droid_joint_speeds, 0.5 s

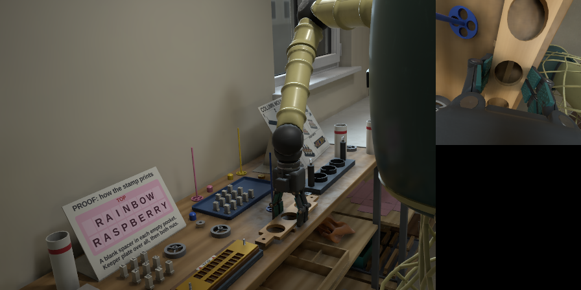R joints 98 50 31 132 52 50 16, 430 -259 23, 1 0 -100, -98 22 -1, 65. Torso joints 800. Camera 140 784 558, 42 -87 -27, -91 -41 -8

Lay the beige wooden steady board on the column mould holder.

[0.16, 0.07, -0.03, 0.11, 0.11, 0.05, -0.08, 0.52, -0.002]
